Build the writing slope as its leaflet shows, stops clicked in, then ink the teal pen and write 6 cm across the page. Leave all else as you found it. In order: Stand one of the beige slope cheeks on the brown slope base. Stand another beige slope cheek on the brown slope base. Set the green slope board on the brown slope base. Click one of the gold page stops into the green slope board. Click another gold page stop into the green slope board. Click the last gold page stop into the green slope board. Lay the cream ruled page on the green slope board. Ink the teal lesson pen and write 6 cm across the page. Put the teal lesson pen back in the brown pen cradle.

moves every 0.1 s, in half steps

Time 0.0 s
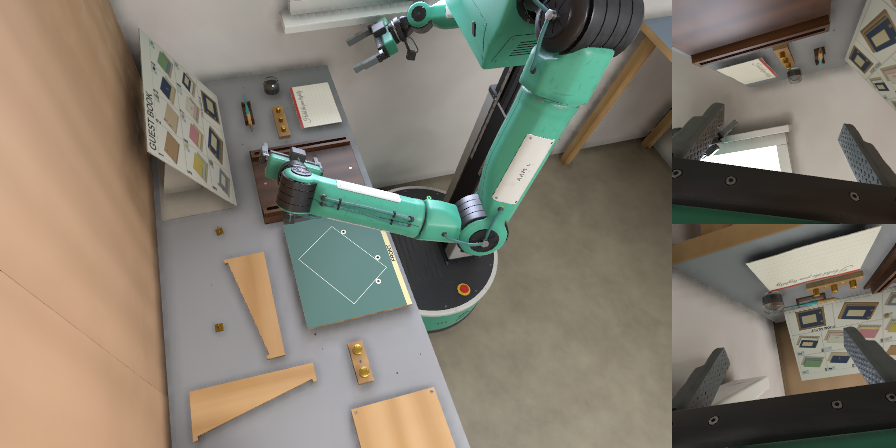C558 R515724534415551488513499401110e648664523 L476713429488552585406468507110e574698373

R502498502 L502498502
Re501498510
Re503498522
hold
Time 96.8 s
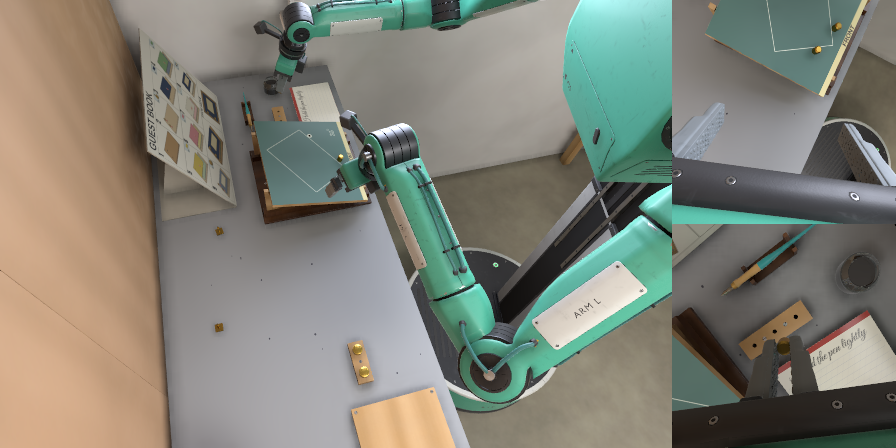C558 R466726501472596505520501598012e574671515 L511698398480591537587500549110e562677299

R559482424495500512500
R561492420495500512500
R561496420497502514500
R559496420497500514500
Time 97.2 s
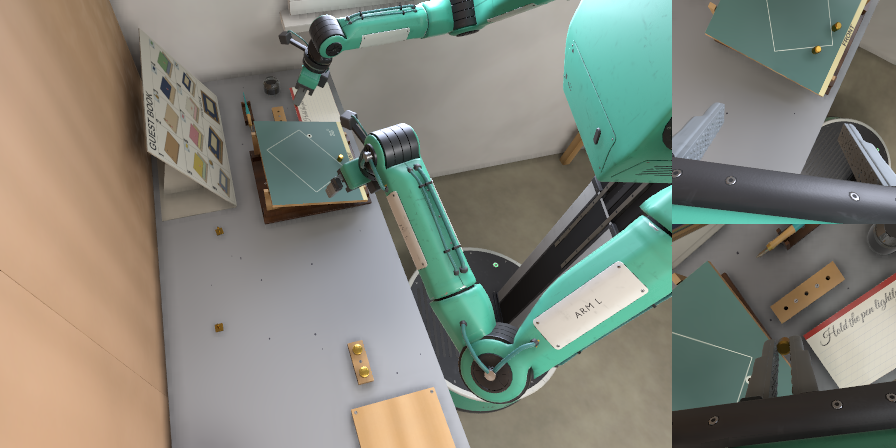C558 R479724485463593503520506598012e586677517 L511698398480591537587500549110e562677299

R557498422495500512500
R544514437497500510500
R527534452499500508500
R508538473
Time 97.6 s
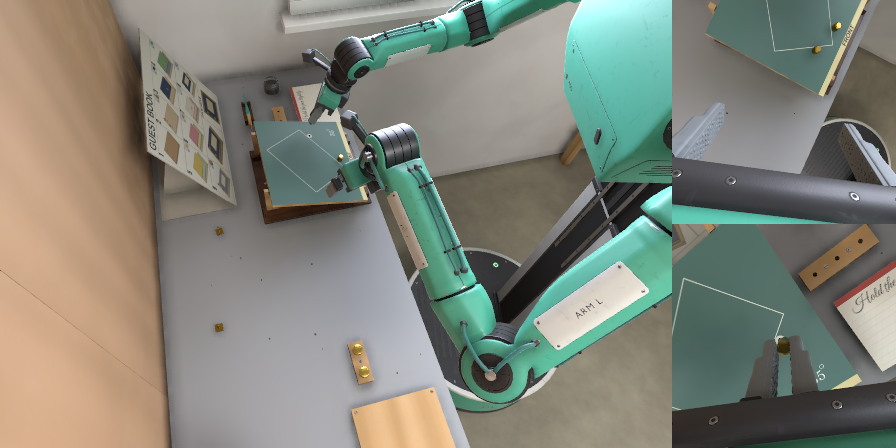C558 R488727471455589500520509598012e595683515 L511697397480591537587500549110e562677299

R499530490
R498516498
hold
hold
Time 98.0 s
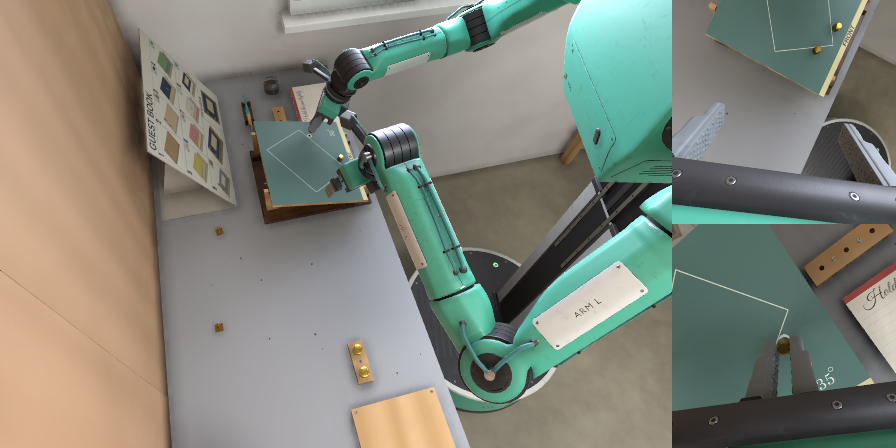C558 R487732470455589500520510598012e595684513 L511698398480591537587500549110e562677299

hold
hold
R500502498
R498506498
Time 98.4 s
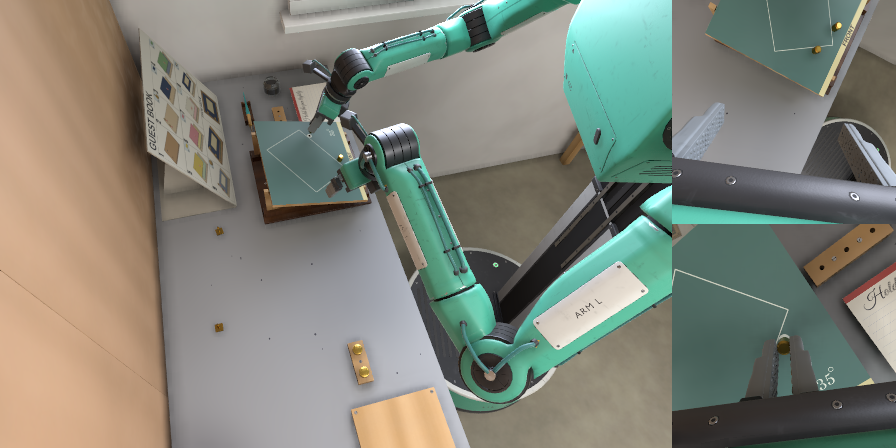C558 R487732470455589500520510598012e595684513 L511698398480591537587500549110e562677299

R498506496
R500504498
R502504498
R502504498
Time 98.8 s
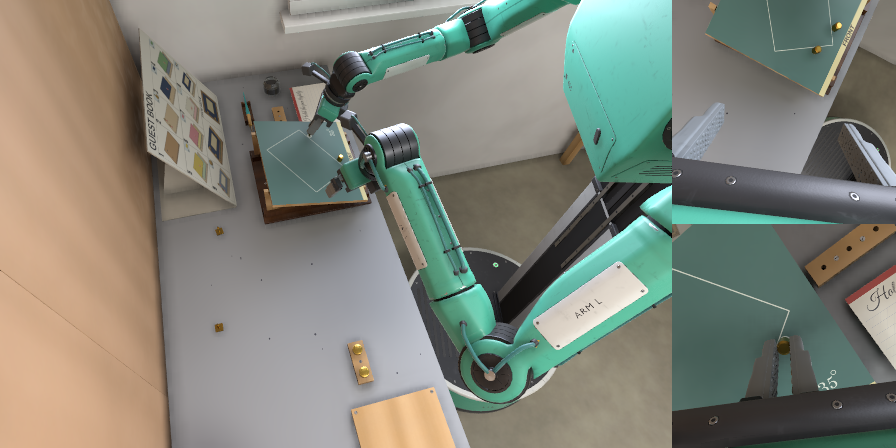C558 R486734470455589500520510598012e595684512 L511698397480591537587500549110e562677299

R502504498
R500502500
R500502500
R500502498
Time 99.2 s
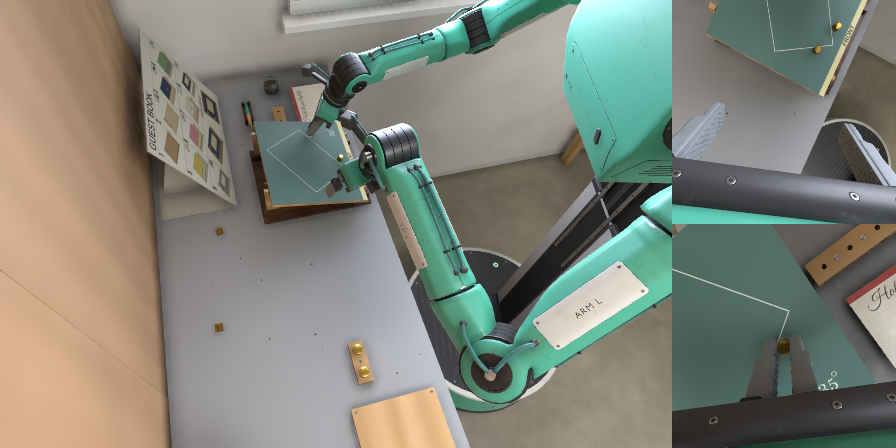C558 R486735470455589500520510598012e595685512 L511697397480591537587500549110e562677299

R500504498
R500504498
R500504498
hold
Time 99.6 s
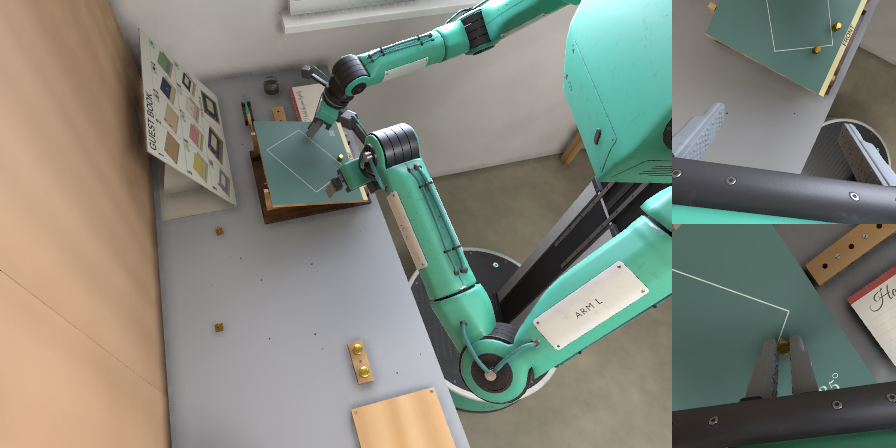C558 R486736470455589500520510598012e595685511 L511697397480591537587500549110e562677299

R502498500
hold
hold
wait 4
R502502498
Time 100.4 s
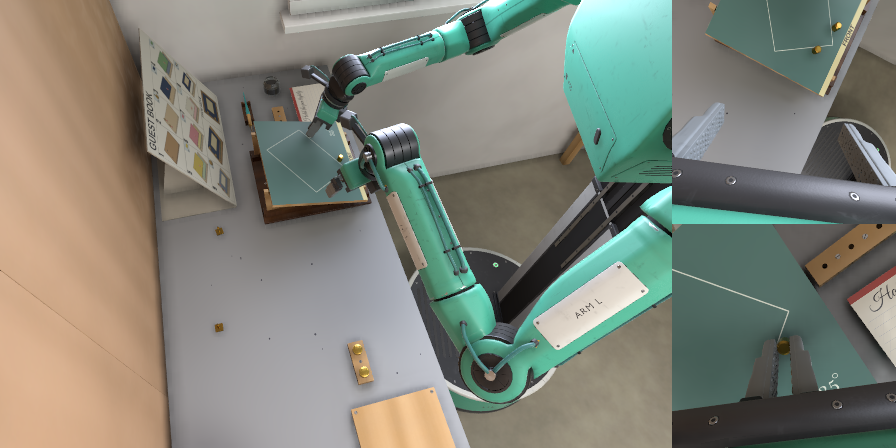C558 R486736470455589500520510598012e595685511 L511697397480591537587500549110e562677299

R500506498
R500510498
R498512498
R498516498
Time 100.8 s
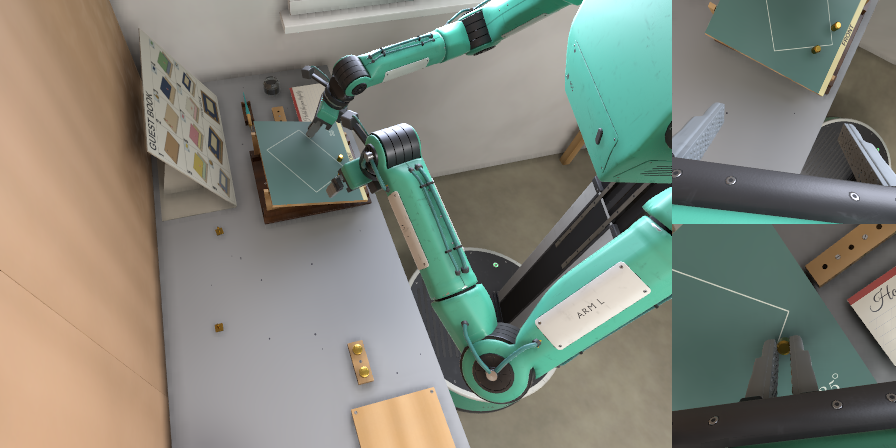C558 R486736470454589500520510598012e595685511 L512697397479591537587500549110e562677299

R498518498
R500498500500500500500
hold
hold
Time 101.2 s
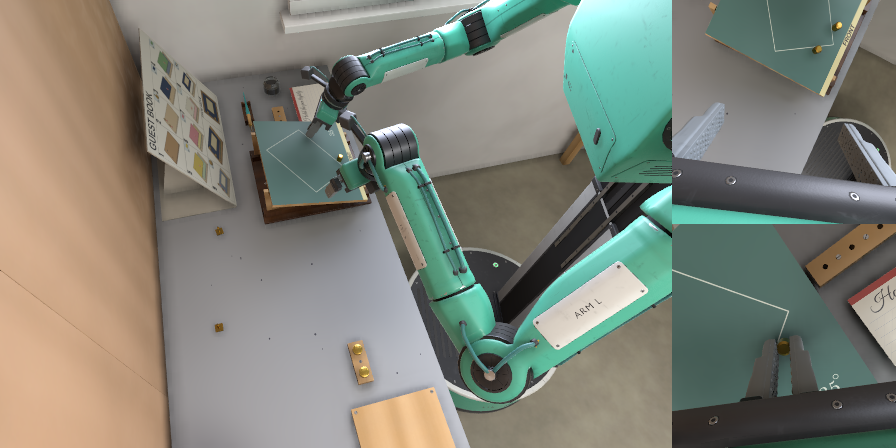C558 R486736470455589500520510598012e595685511 L511698398480591537587500549110e562677299

hold
hold
hold
R504498498500500500540
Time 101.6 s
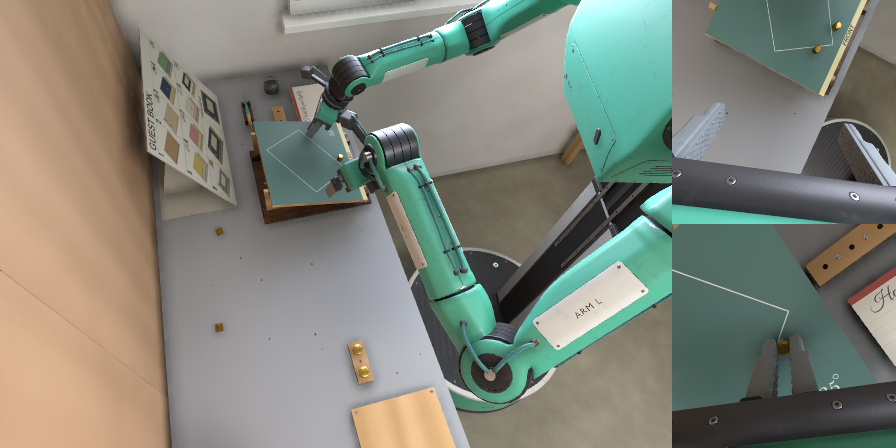C558 R486736470455589500520510598012e595685511 L511697397480591537587500549110e562677299

R504498498500500500540
R504498498500500500540
R502496500500500500524
hold
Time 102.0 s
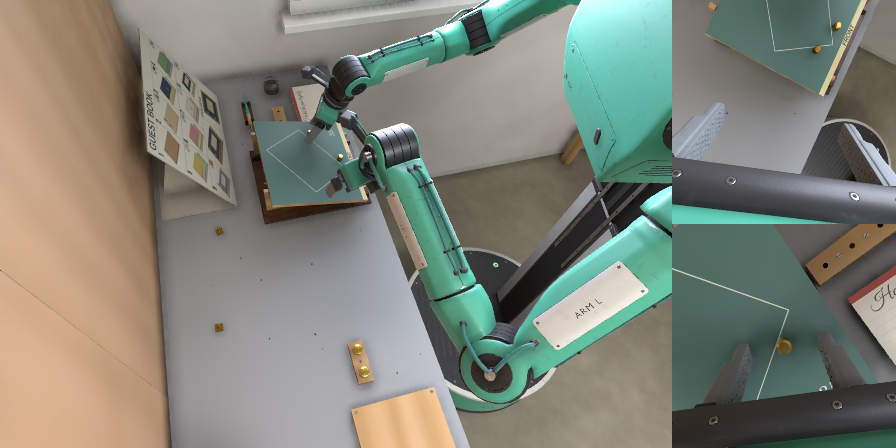C558 R486736470455589500520510598064e595685511 L511697397480591537587500549110e562677299

hold
R504494498
R506478500
R512458503498502500500
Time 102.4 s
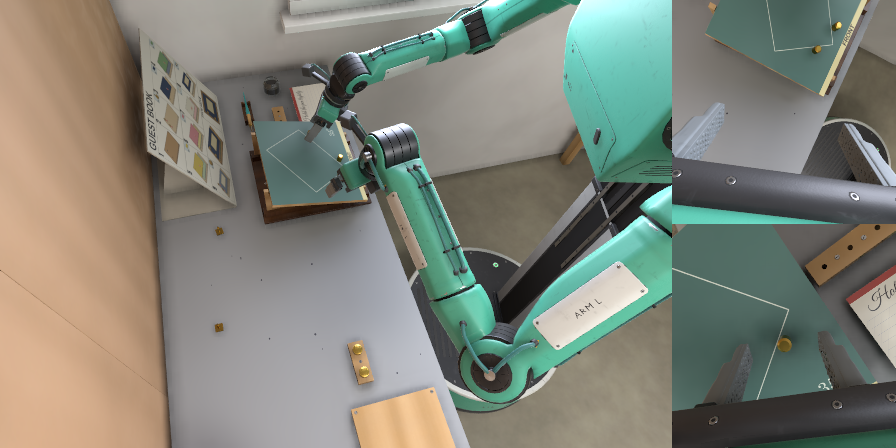C558 R487733470455589500520510598064e595685512 L511698397480591537587500549110e562677299

R519440513494504502500
R526436524488508505500
R526456536479516509500
R525482542473520512500
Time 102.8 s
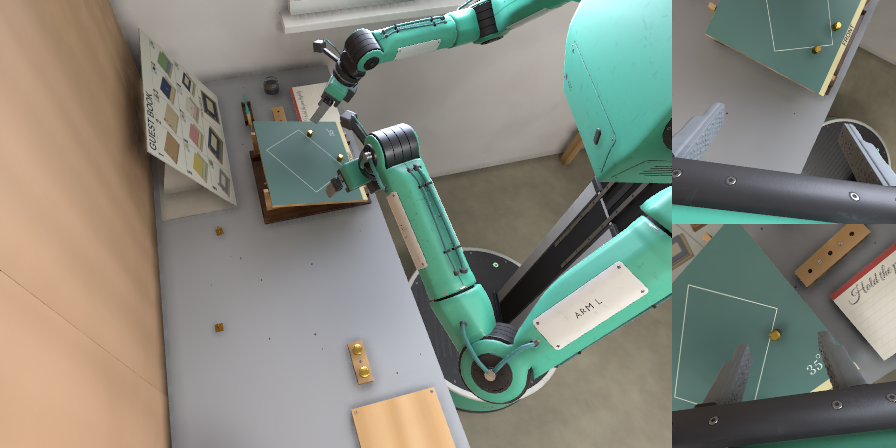C558 R491723476450586494527522594064e602682518 L511698397480591537587500549110e562677299

R525498546471520514500
R523502547471520514500
R521504545473522512500
R521504547473522512500
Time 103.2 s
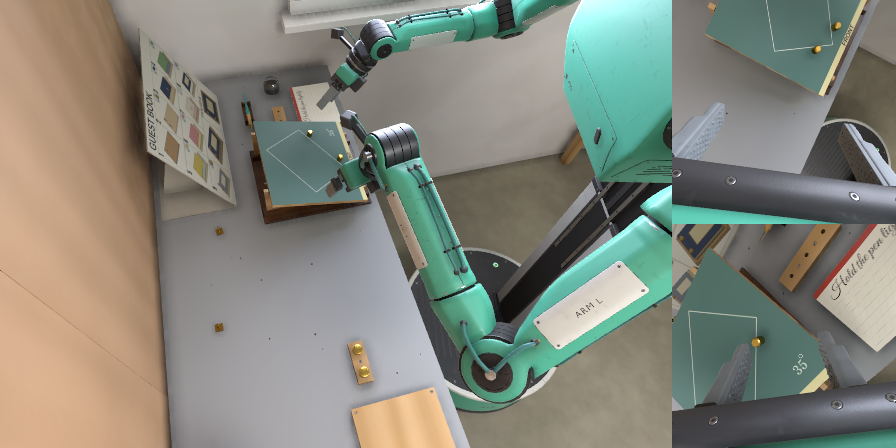C558 R496723486441579484538544581064e616681523 L511697398480591537587500549110e562677299

R521504547471520514500
R523502547471520514500
R523502547471522514500
R521504547471522512500
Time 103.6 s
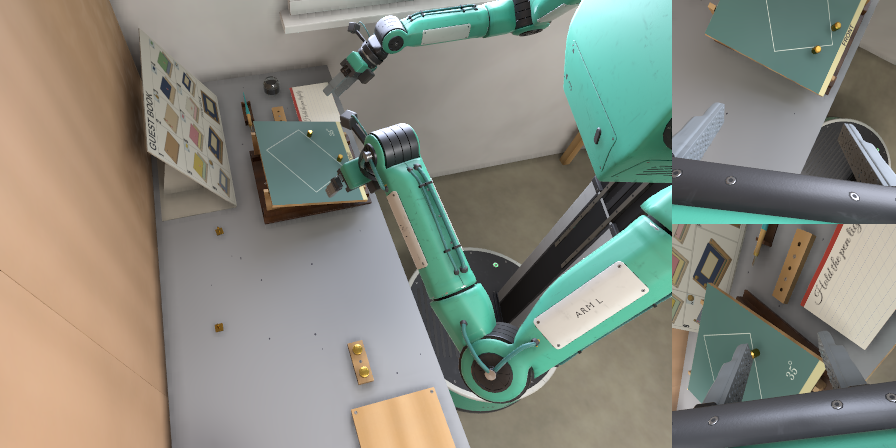C558 R500724497431568478543565563064e629680525 L511697398480591537587500549110e562677299

R521504547471522512500
R521502547473522514500
R523502549473520514500
R523502547473520514500
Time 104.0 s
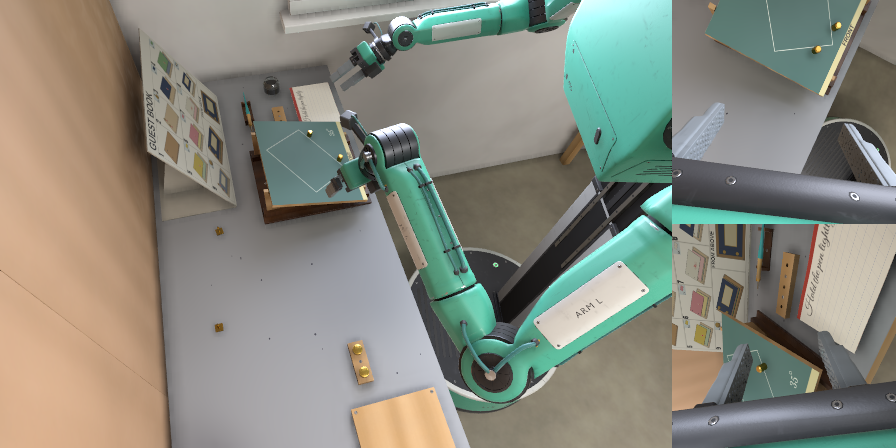C558 R505725507421556476545580540064e639678525 L511697398480591537587500549110e562677299

R521506547471520512500
R519512547471520512500
R517526547475520512500
R513542539477518512500
